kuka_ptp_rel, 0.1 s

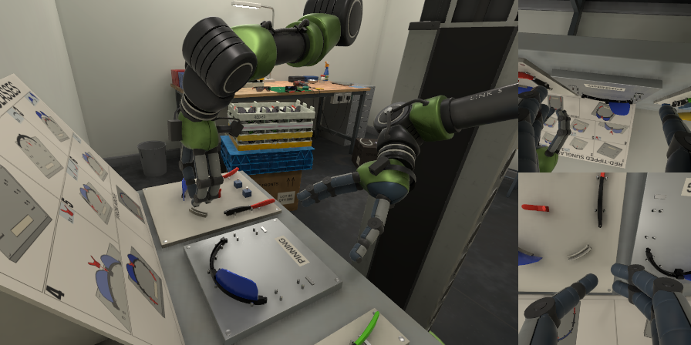R joints -13 -5 89 -37 -90 -72, 426 -202 70, 8 5 -100, 1 100 5, 16, tips 0 -17 145, 12 16 146, -12 16 147. L joints -89 -12 75 -52 -98 15, 277 -22 51, 77 -28 -57, 29 95 -6, 126, tips 0 75 145, 12 -74 147, -12 -74 147. Torso joints 793. Base. Camera 614 184 313, -59 -69 -43, -77 63 4

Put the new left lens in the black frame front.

R: PTP_REL {A1 1.88, A2 -1.18, A3 1.14, A4 -0.15, A5 3.42, A6 -4.73}
